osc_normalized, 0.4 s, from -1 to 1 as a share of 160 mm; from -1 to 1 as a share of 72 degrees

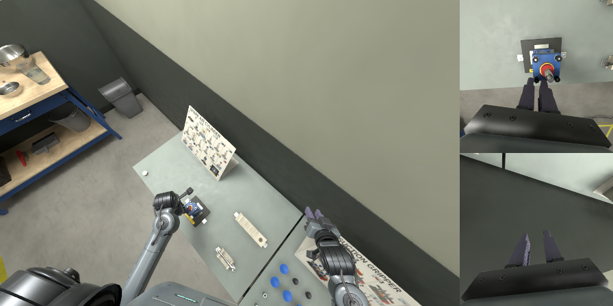R 363 -300 314, 71 0 -71, 0 100 -1, 30. L 243 273 177, 0 0 -100, -70 -71 0, 14. Base. Head 15 64. Camera 220 16 992, 42 11 -90, 26 -97 0

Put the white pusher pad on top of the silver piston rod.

[0.000, 0.000, 0.000, 0.000, 0.000, 0.000, 0.37, 0.003, 0.005, -0.038, 0.000, 0.000, 0.000, 0.71, 0.000, 0.000, 0.000, 0.000, 0.000]
